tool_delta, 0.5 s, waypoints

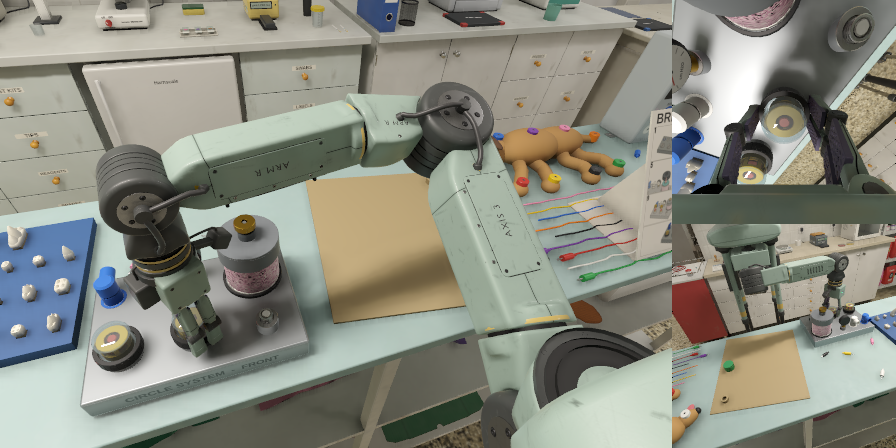R -183 483 283, 0 100 -1, 74 0 -67, 59. Base. Camera 558, 4 69 72, 100 -5 0

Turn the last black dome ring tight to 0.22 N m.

R501499500500500495515 B500500500
